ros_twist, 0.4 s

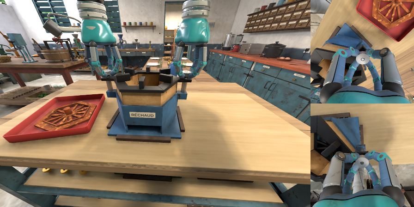R 484 -52 185, 0 0 -100, -73 -69 0, 21, tips 0 -18 121, 17 0 121, 0 17 121, -17 0 121. L 473 190 185, 0 1 -100, -5 100 1, 22, tips 0 19 121, 17 0 121, 0 -16 120, -18 0 120. Base. Head 6 32. Camera 166 9 271, 85 8 -52, 10 -100 0

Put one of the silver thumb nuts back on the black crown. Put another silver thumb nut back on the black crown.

right_twist: {linear: {x: 0.000, y: -0.001, z: -0.002}, angular: {x: 0.01, y: -0.02, z: -2.05}}
right_gripper: {position: 0.007}
right_thumb: {thumb_x: 0.000, thumb_y: 0.000, thumb_z: 0.000}
right_index: {index_x: 0.000, index_y: 0.000, index_z: 0.000}
right_middle: {middle_x: 0.000, middle_y: 0.000, middle_z: 0.000}
right_ring: {ring_x: 0.000, ring_y: 0.000, ring_z: 0.000}
left_twist: {linear: {x: 0.001, y: 0.001, z: 0.000}, angular: {x: 0.00, y: 0.03, z: -2.06}}
left_gripper: {position: 0.007}
left_thumb: {thumb_x: 0.000, thumb_y: 0.000, thumb_z: 0.000}
left_index: {index_x: 0.000, index_y: 0.000, index_z: 0.000}
left_middle: {middle_x: 0.000, middle_y: 0.000, middle_z: 0.000}
left_ring: {ring_x: 0.000, ring_y: 0.000, ring_z: 0.000}
cmd_vel: {linear: {x: 0.000, y: 0.000}, angular: {z: 0.000}}
head: {pan: 0.00, tilt: 0.00}
